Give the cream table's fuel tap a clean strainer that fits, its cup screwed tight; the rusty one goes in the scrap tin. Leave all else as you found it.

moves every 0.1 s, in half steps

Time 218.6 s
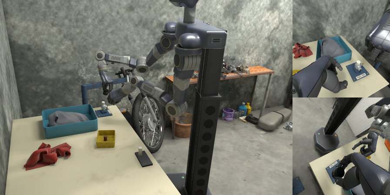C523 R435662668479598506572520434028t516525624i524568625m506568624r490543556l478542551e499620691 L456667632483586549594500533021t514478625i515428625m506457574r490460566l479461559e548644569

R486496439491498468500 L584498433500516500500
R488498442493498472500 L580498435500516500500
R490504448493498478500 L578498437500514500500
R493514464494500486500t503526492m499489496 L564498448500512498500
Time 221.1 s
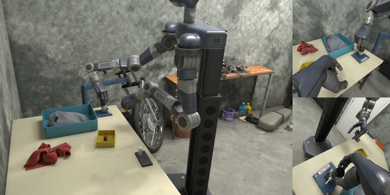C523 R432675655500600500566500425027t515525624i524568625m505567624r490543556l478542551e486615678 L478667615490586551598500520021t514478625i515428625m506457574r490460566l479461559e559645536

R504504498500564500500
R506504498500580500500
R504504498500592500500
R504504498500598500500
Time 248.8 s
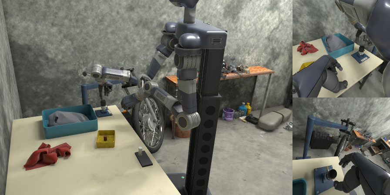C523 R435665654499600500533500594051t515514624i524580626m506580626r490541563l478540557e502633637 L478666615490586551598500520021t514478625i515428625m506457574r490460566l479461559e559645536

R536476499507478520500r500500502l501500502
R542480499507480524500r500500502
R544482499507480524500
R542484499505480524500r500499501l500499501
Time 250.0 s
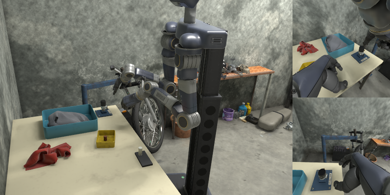C523 R453656654457590500497498600051t515514624i524580626m506580626r490540566l478539560e541646652 L478666615490586551598500520021t514478625i515428625m506457574r490460566l479461559e559645536

hold
hold
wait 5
R502500502
hold
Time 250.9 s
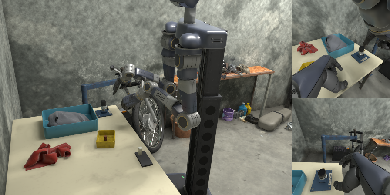C523 R453656655457590500498498600051t515514624i524580626m506580626r490540566l478539560e541646652 L478666615490586551598500520021t514478625i515428625m506457574r490460566l479461559e559645536

hold
hold
hold
hold
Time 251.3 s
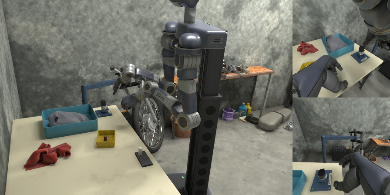C523 R453656655457590500498498600051t515514624i524580626m506580626r490540566l478539560e541646653 L478666615490586551598500520021t514478625i515428625m506457574r490460566l479461559e559645536

hold
hold
hold
hold
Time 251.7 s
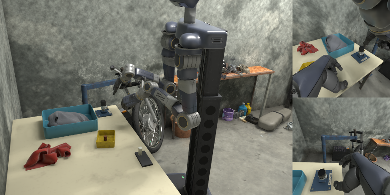C523 R453656655457590500498498600051t515514624i524580626m506580626r490540566l478539560e541646653 L478666615490586551598500520021t514478625i515428625m506457574r490460566l479461559e559645536

done
